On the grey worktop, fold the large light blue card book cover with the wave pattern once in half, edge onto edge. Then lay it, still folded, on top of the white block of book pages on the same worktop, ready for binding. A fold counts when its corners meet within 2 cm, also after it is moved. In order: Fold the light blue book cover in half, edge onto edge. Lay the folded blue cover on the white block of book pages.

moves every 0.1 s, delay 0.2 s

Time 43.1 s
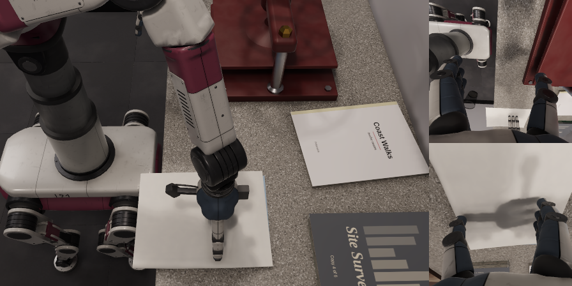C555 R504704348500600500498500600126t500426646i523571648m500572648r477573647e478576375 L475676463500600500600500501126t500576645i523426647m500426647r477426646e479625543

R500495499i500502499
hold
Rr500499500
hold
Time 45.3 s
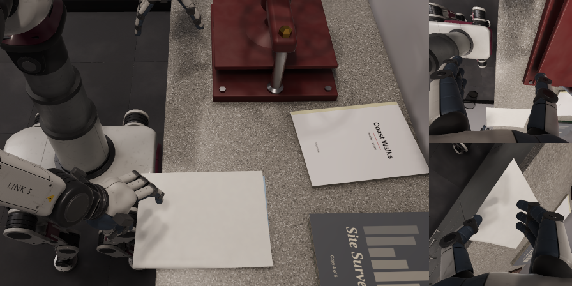C555 R463696349538585536558448563060t500459645i523536647m500537647r477536647e417572316 L475676463500600500600500501126t500576645i523426647m500426647r477426646e479625543

R486516500507518493500t500510498i500497499m500496499r500497499e503524489
R493523500506519493500t500501500i500503500m500503500r500503500e509534486
R501527500505519493500e508542484
R507529502504519493500e505548484
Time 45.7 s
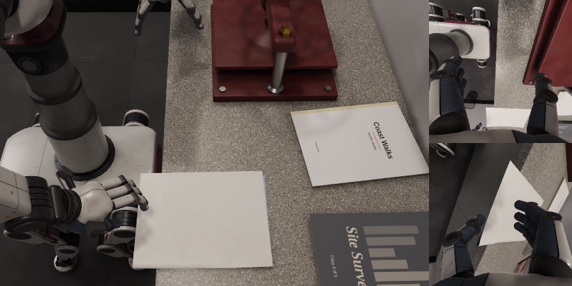C555 R457701349553578533565437542050t500464644i523533646m500533646r477533646e418581311 L475676463500600500600500501126t500576645i523426647m500426647r477426646e479625543

R514522504503514495500e504541490
R520512507501507497500e502523494
R522504508t500499500
R519501507
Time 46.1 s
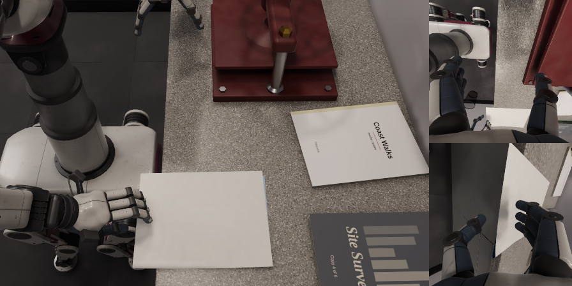C555 R461711349566571524567430523054t500464645i523535646m500535647r477535646e419596307 L475676463500600500600500501126t500576645i523426647m500426647r477426646e479625543

R513501505
hold
hold
hold
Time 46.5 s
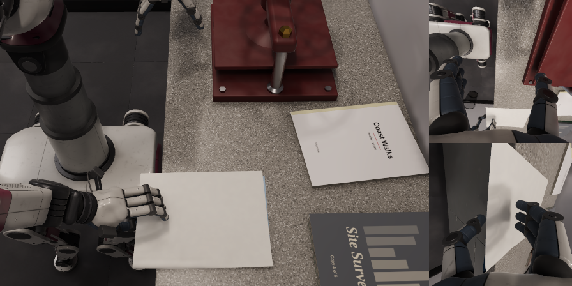C555 R468712352567571523567429523055t500463645i523535646m500535647r477535646e419599306 L475676463500600500600500501126t500576645i523426647m500426647r477426646e479625543

Rt500511500i500491500m500490500r500491500
Rt500511502i500493501m500492501r500493501
Rt500511502i500486497m500486497r500486497
Rt500512502i500486497m500486497r500486497
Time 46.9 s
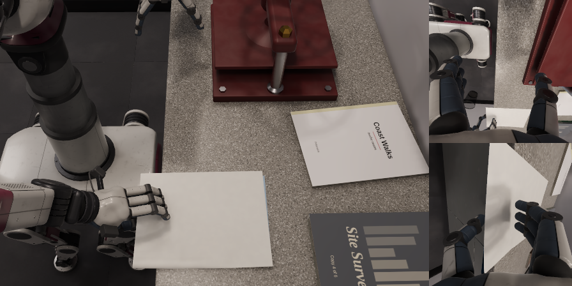C555 R468712352567571523567429523043t500469645i523530647m500530647r477530646e419599306 L475676463500600500600500501126t500576645i523426647m500426647r477426646e479625543

Rt500514500i500487496m500486496r500487496
Rt500515499i500487496m500487496r500487496
Rt500512498i500488495m500487495r500488495
Ri500489496m500488495r500489496
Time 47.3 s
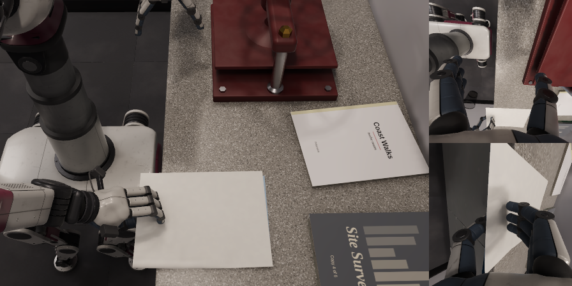C555 R468712352567571523567429523015t500482646i523515643m500515643r477515643e419599306 L475676463500600500600500501126t500576645i523426647m500426647r477426646e479625543

Ri500490496m500488494r500490496
Ri500491497m500489495r500491497
Ri500491497m500490495r500491497
Ri500491497m500490496r500491497
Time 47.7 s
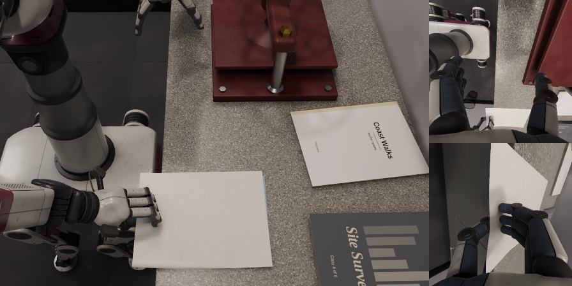C555 R468712352567571523567429523000t500488645i523504639m500504638r477504638e419599306 L475676463500600500600500501126t500576645i523426647m500426647r477426646e479625543

Ri500491496m500490495r500491496
Rm500490495
hold
R500500500r500494497
R500493499501501498500m500493496
R500483499502501495500e510485505
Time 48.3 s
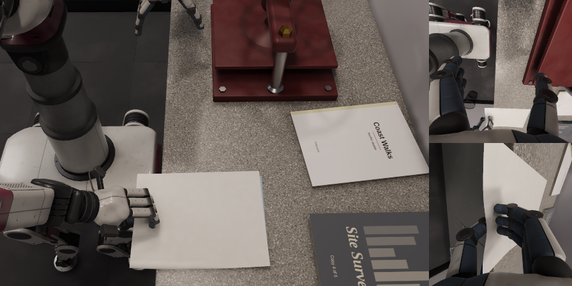C555 R468711352567571523567429523000t500484647i523498637m500499637r477498637e419598306 L475676463500600500600500501126t500576645i523426647m500426647r477426646e479625543

R501469501503500491500e514475509
R502457502504499487500e518469513
R508451504505499486500e515469515
R515452508505499486500e512472514
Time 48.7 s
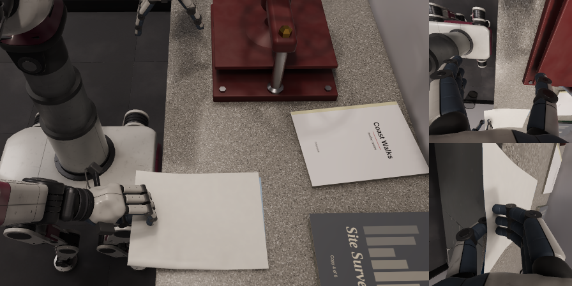C555 R469702352573563525560423521000t500484647i523496636m500498637r477496636e424589310 L475676463500600500600500501126t500576645i523426647m500426647r477426646e479625543

R527460513505499488500e514480513
R537470519504499490500e511490508
R544480522502499493500
R547486523502499495500
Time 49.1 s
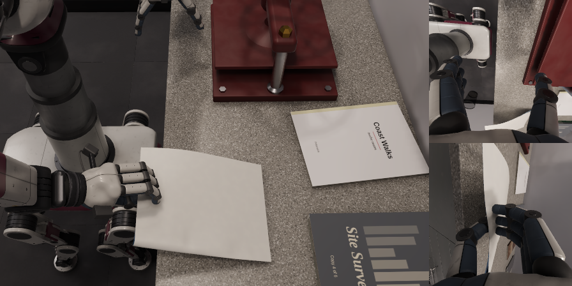C555 R477684356583548530545412516000t500484647i523496636m500498637r477495636e430580315 L475676463500600500600500501126t500576645i523426647m500426647r477426646e479625542

R548489524501498496500
R548490524501498497500
R545491523501498497500
R541491521501498497500
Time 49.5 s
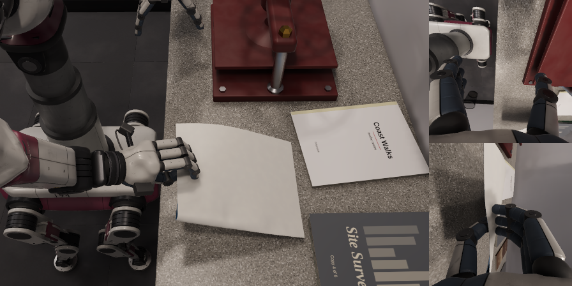C555 R497678366585541532539409515000t500483647i523496636m500498637r477495636e433583315 L475676463500600500600500501126t500576645i523426647m500426647r477426646e479625543

R531493516501499498500
R521495510501499498500
R511498505
hold
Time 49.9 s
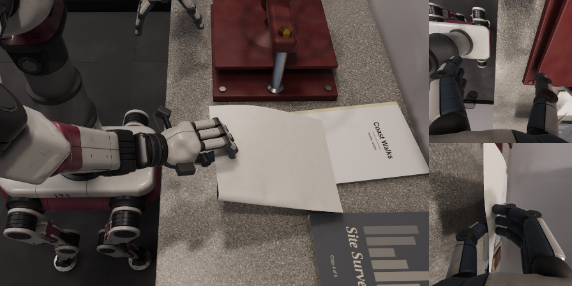C555 R512674374586538535536408514000t500483647i523496636m500498637r477495636e440585317 L475676463500600500600500501126t500576645i523426647m500426647r477426646e479625542

hold
hold
hold
hold
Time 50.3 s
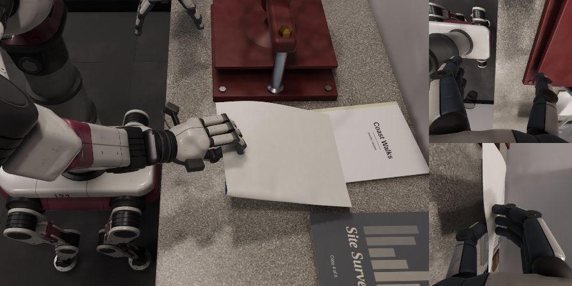C555 R514674375586537535535407514000t500483647i523496636m500498637r477495636e441586317 L475676463500600500600500501126t500576645i523426647m500426647r477426646e479625543

R500500499
hold
hold
hold
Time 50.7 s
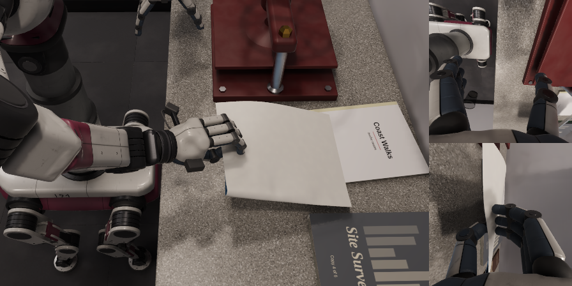C555 R514674374586537535535407514000t500483647i523496636m500498637r477495636e441586317 L475676463500600500600500501126t500576645i523426647m500426647r477426646e479625543

hold
hold
hold
hold
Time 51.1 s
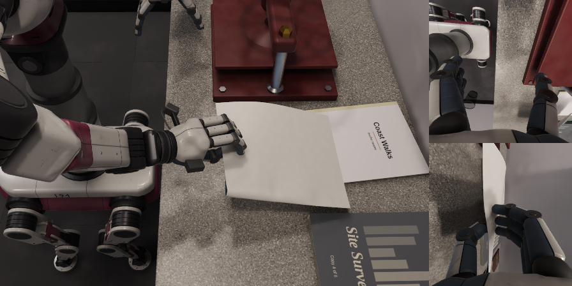C555 R514674374586537535535407514000t500483647i523496636m500498637r477495636e441586317 L475676463500600500600500501126t500576645i523426647m500426647r477426646e479625543

hold
hold
hold
R508501505
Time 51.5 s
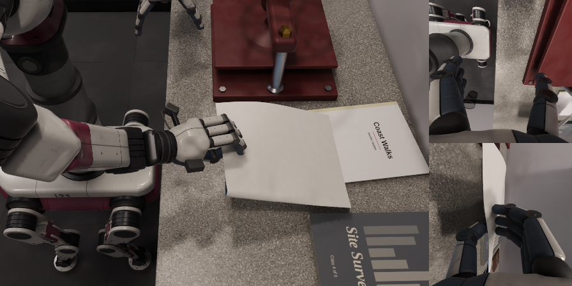C555 R514674374586537535535407514000t500483647i523496636m500498637r477495636e441586317 L475676463500600500600500501126t500576645i523426647m500426647r477426646e479625543

R519501510
R533502516499499501500
R542502521
R548502525499498501500
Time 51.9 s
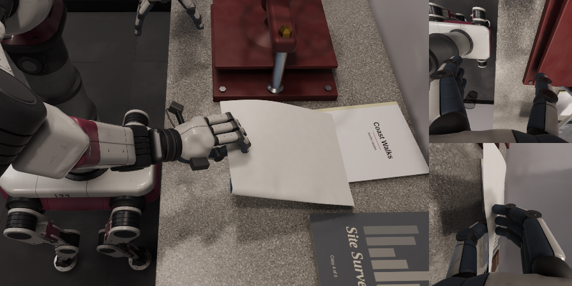C555 R519675377586537535535407514000t500483647i523496636m500498637r477495636e447586321 L475676463500600500600500501126t500576645i523426647m500426647r477426646e479625543

R549502526500498501500
R550502526500498501500
R549504526499499502500
R547511525498499504500
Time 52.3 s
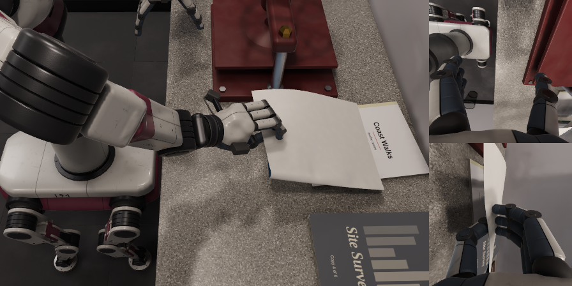C555 R539676387584539537536408516000t500483647i523496636m500498637r477495636e463587334 L475676463500600500600500501126t500576645i523426647m500426647r477426646e479625542

R543520522497499506500
R532534515495499510500
R520544509493500514500
R511546504493500514500
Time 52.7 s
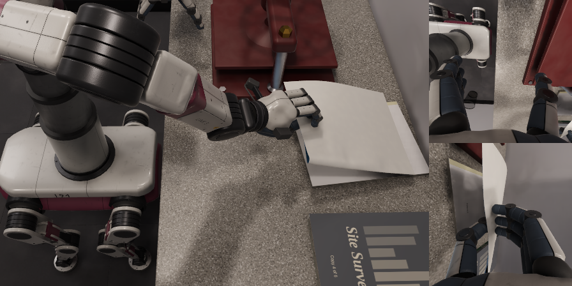C555 R557682397580546538542411519000t500483647i523496636m500498637r477495636e475592349 L475676463500600500600500501126t500576645i523426647m500426647r477426646e479625542

R506541502494500512500
R502531501495500509500
R501521500497500507500
R500510500
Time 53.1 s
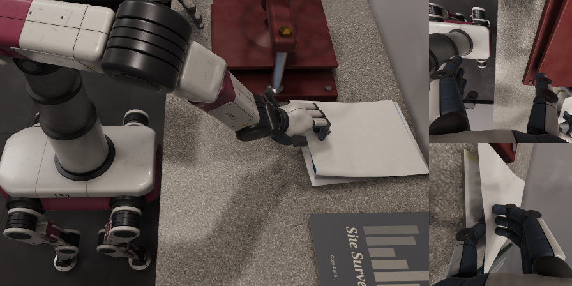C555 R561701399570563533557422527000t500483647i523496636m500498637r477495636e481599358 L475676463500600500600500501126t500576645i523426647m500426647r477426646e479625543

R500503500
hold
hold
Rt500500498i500512506m500512506r500512506
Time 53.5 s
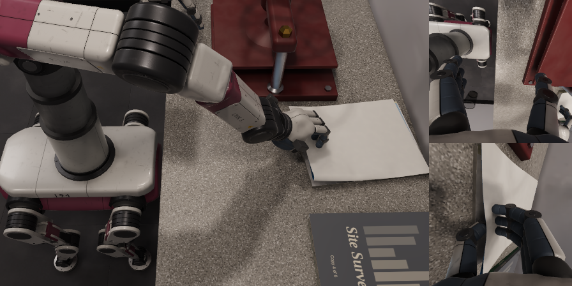C555 R561705399567567532560425528000t500483647i523496636m500498637r477495636e482600359 L475676463500600500600500501126t500576645i523426647m500426647r477426646e479625543

hold
Ri500512506m500512506r500512506
Ri500513505m500513505r500513505
Ri500513505m500513505r500513505
Ri500513504r500513504
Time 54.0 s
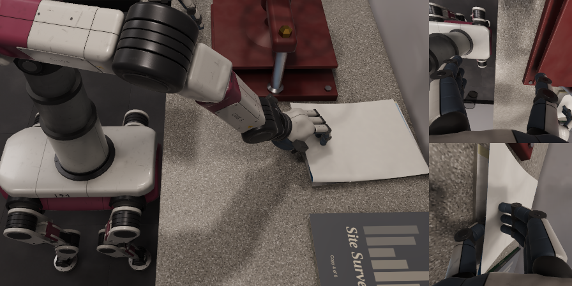C555 R561705399567567532560425528009t500484645i523509642m500510643r477508642e482600359 L475676463500600500600500501126t500576645i523426647m500426647r477426646e479625543

Rm500507502
hold
hold
hold
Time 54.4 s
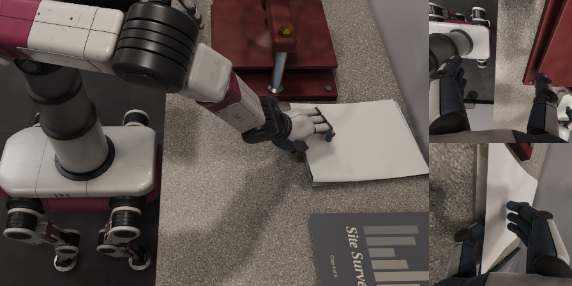C555 R561704399567567532560425528020t500484645i523521646m500521647r477521646e482600359 L475676463500600500600500501126t500576645i523426647m500426647r477426646e479625543

hold
R498500498t500498500i500498500m500498499r500498500
R487500493t500487500i500506501m500506500r500507501
R473499487t500481500i500513500m500513500r500514500
R463492483499500501500t500482500i500513500
R458487480t500482500
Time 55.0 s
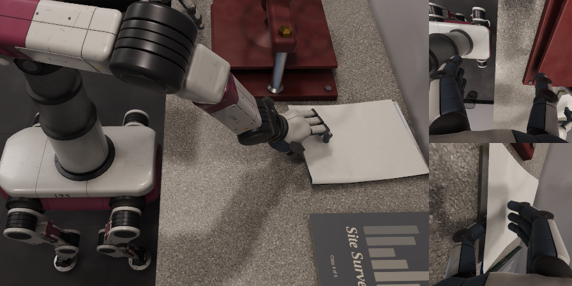C555 R556704397567566532560425528030t500478644i523525647m500525647r477525647e481598356 L475676463500600500600500501126t500576645i523426647m500426647r477426646e479625543

R459477480t500490500e479468477
R459471480499500502500t500497500e474465476
R459468480e470462478
R459468481499500502500e467463479
